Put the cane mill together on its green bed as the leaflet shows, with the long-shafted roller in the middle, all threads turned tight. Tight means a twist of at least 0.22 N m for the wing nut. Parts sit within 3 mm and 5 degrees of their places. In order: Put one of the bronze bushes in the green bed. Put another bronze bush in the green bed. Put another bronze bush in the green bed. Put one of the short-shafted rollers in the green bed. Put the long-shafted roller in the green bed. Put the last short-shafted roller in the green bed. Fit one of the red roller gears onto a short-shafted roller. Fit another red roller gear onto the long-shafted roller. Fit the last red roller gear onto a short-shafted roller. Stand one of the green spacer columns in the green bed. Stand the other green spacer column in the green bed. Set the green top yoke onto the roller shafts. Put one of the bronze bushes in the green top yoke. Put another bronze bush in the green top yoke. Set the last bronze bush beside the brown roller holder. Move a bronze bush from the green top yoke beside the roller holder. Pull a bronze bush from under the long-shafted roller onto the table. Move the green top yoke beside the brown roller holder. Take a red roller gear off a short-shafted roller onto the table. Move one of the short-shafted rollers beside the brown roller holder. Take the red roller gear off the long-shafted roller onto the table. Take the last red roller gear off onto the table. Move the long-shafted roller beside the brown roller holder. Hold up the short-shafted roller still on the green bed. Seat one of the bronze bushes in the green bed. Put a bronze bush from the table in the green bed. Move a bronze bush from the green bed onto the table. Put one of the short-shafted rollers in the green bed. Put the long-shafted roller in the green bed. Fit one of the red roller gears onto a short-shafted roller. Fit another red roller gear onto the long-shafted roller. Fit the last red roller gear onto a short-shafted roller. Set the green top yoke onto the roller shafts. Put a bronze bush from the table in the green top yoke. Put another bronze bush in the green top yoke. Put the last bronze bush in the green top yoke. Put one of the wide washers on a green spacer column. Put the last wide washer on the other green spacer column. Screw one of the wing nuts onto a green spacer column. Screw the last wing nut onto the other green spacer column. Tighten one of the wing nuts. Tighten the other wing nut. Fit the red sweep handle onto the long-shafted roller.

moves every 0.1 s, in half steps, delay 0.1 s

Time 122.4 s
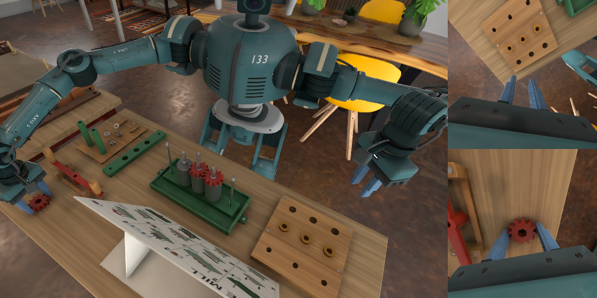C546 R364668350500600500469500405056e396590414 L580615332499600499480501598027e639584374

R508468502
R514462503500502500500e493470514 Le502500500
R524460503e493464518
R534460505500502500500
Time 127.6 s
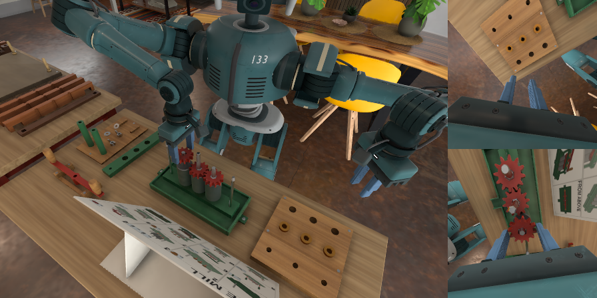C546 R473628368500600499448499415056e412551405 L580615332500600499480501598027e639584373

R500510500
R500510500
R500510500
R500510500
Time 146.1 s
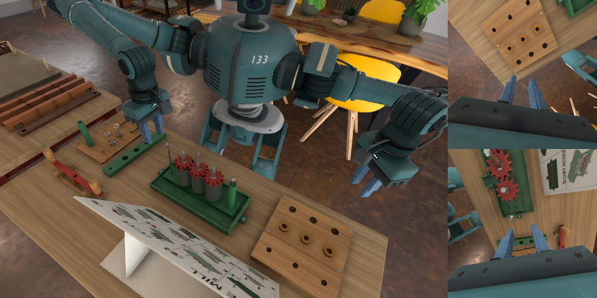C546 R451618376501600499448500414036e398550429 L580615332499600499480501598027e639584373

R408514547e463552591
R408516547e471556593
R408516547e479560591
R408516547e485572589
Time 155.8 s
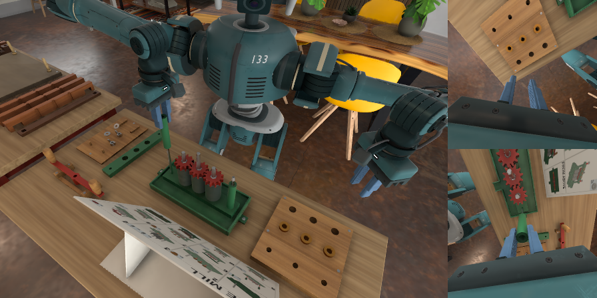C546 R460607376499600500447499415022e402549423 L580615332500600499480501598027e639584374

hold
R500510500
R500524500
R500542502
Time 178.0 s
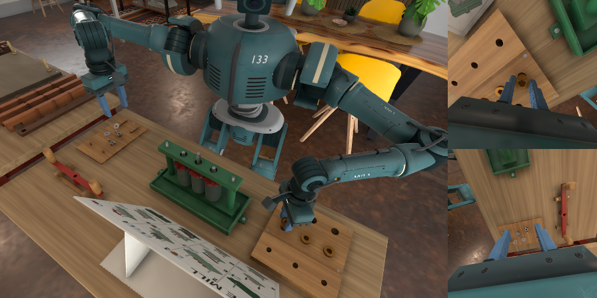C546 R420615400499600499448499415051e388575466 L546656333500600499488501599028e620596349

L477454527500506500500
L469450531500508500500
L461448537500510500500
L451444542500512500500e451484464
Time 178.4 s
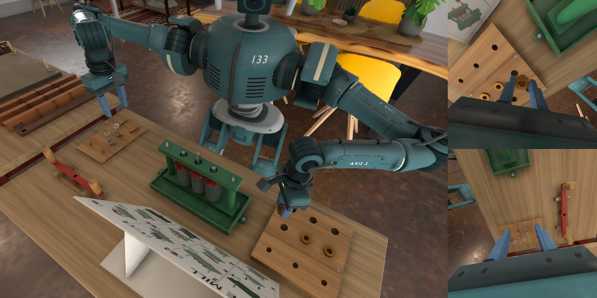C546 R420615400499600499448499415051e388575466 L541646338499600499493501600028e617595346

L444442546502514500500e436478458
L438440546502516500500
L434440546500516500500
L430442545500514500500
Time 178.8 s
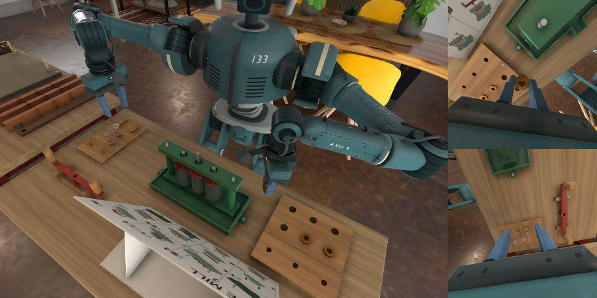C546 R420615400499600499448499415051e388574466 L530633348500600499503501600028e604591337

Re500500502 L427444543502514500500e407454469
L427446541502516500500e409440479
L427448537500516500500e409446487
L427454533500514502500e418450495
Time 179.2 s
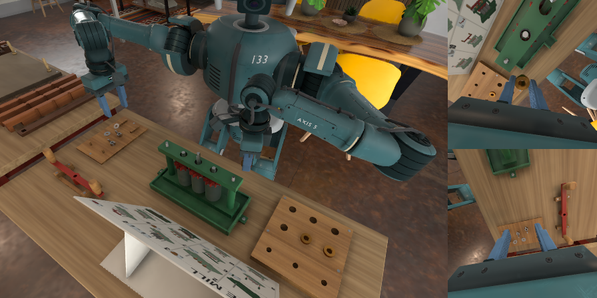C546 R420615400499600499448499415051e388574466 L514621357500600499514501599028e583581331

L429460529500514502500e426448503
L431464527500514502500e426454509
L435470522500512500500
L437476518500512500500
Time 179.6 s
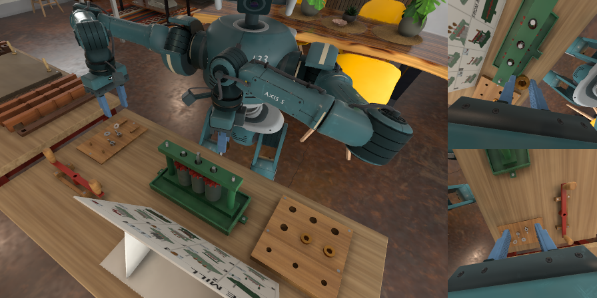C546 R420615400499600499448499415051e388574466 L499612363500600499525501597028e566570331

L441482516500512502500
L446488514500510502500
L450496510500510500500
L454504506500510500500
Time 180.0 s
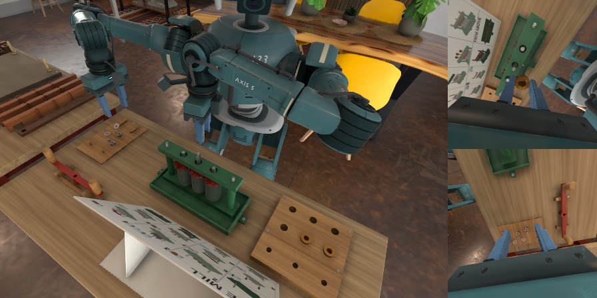C546 R420615400499600499448499415051e388574466 L486608367500600499533501594028e552568333

L460512505500508500500
L466518503500506502500
L472526501500506502500
L478532501
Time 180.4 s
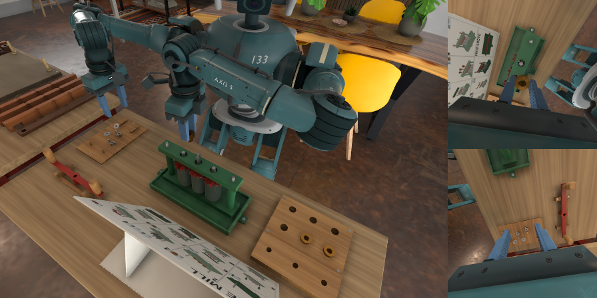C546 R420615400499600499448499415051e388574466 L477610368500600499539501592028e544569336

L484534501500502500500
L492530500500502500500
L496522500
L500514500
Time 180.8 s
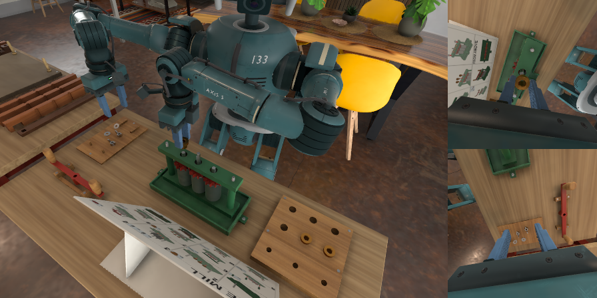C546 R420615400499600499448499415051e388574466 L473617369500600499541501591028e541572336

L500506500
hold
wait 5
L500502500
L500506500
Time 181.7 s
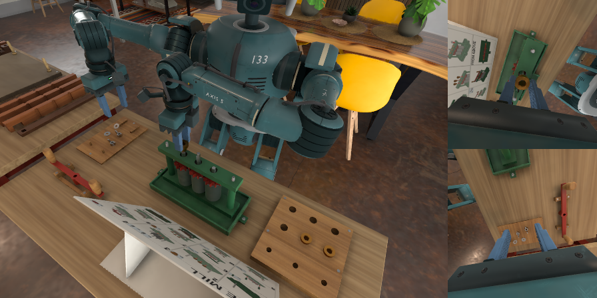C546 R420615400500600499448499415051e388575466 L473619369499600499541501591028e541574336

L500508500
L498508500500496500500e502494500
L500508500500488500500e502494500
L500508500500476500500
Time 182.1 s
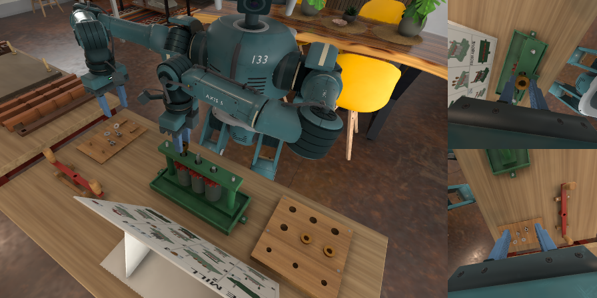C546 R420615400499600499448499415051e388574466 L473621369499600499540501591028e541574336

L500510500500468500500
L500510500500466500500
L500510500500464500500
L500510502500464500500
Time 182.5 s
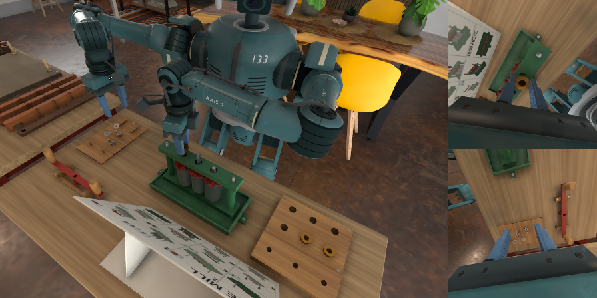C546 R420615400499600499448499415051e388574466 L473623368499600499520501598028e541574336

L500508502500466500500
L500508502500468500500
L502508500500474500500
L502510500
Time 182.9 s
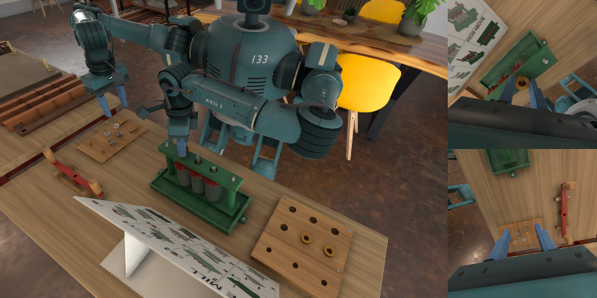C546 R420615400500600499448499415051e388574466 L473625368499600498494502600028e541574336

L500510500502496500500
L500510500
L500510500
L500510502
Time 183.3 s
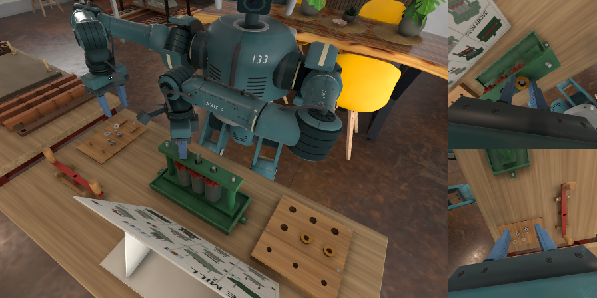C546 R420615400500600499448499415051e388574466 L473627368499600499488501599028e541575335

L500506502
hold
hold
L500500502500500500513
hold
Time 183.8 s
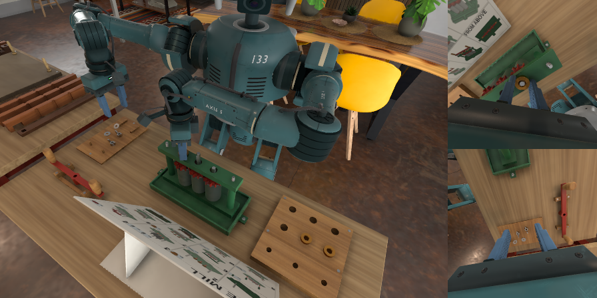C546 R420615400499600499448499415051e388574466 L473628368499600499488501599028e541576335

L500500500
hold
L500494498500500500503
L500480500
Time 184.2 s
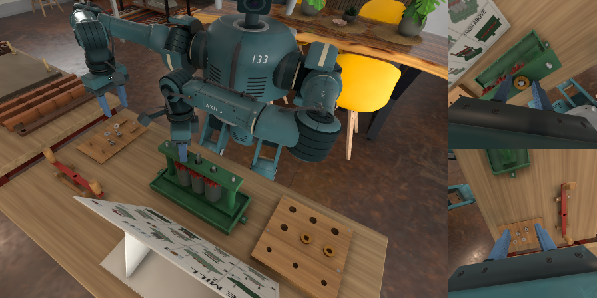C546 R420615400499600499448499415051e388574466 L473628369499600499488501599041e541576335

L502466500
L506458498
L510456494
L516462491500502500500e516474499
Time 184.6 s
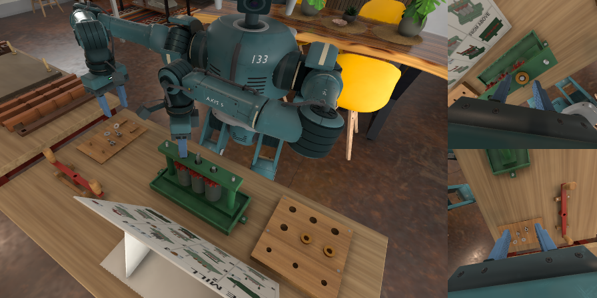C546 R420615400500600499448499415051e388574466 L473622368499600498488501599044e541573335

L522468489
L526474487500502498500
L531480485
L535488481500502500500
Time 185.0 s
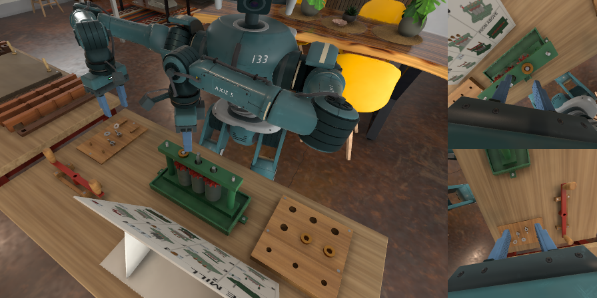C546 R420615400499600499448499415051e388574466 L478614366500600499489501599044e546569335

L541494479500504500500
L547502476
L551508474500502500500
L555514470500504500500
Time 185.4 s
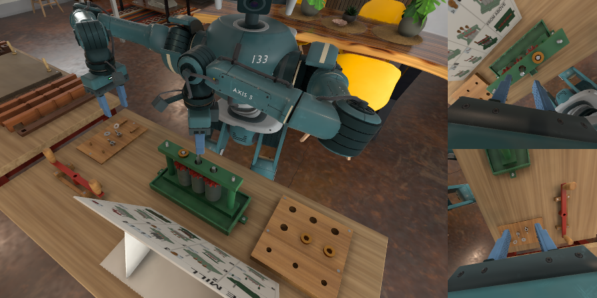C546 R420615400500600499448499415051e388574466 L487613362500600499491501600044e555569332

L561518468
L567526466500504498500
L573532463
L579538459500504500500e594528505
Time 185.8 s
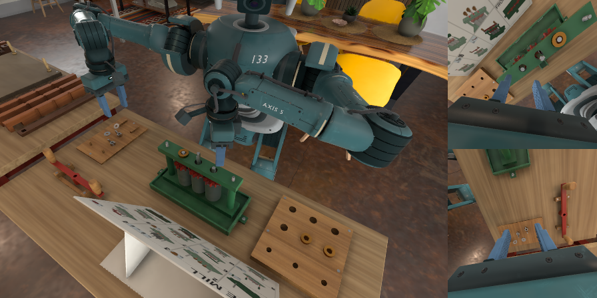C546 R420615400500600499448499415051e388574466 L500617355500600499493501600044e570574330

L583544457500504500500e601528512
L587550457500504498500e601528520
L586552455500506498500
L585552457
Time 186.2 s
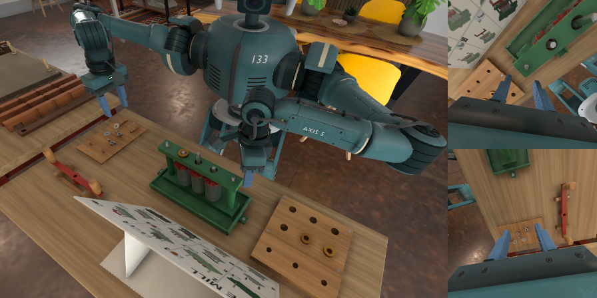C546 R420615400500600499448499415051e388574466 L517626346500600499496501600044e592580333

L583554457500504500500
L585554457500504500500
L585556457500504500500
L583556457500504498500
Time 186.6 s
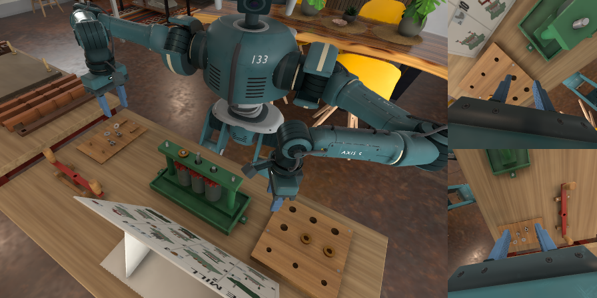C546 R420615400500600499448499415051e388574466 L536638336500600499500501600044e611587342

L581556457498506498500
L575552459
L563544468500504500500
L543534478
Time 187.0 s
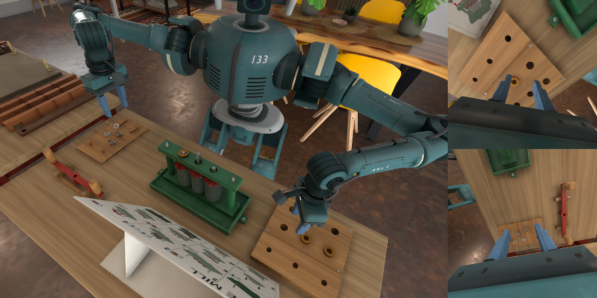C546 R420615400500600499448499415051e388574466 L553650327500600499504501600044e624590352

L526524487
L512514494
L506508496
hold
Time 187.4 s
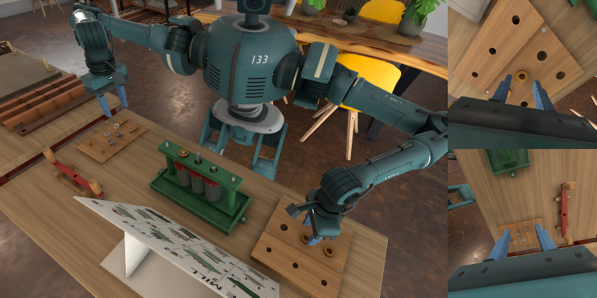C546 R420615400500600499448499415051e388574466 L560656324500600500505500600044e628591356

L500500500
hold
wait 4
L500512500
L500524500
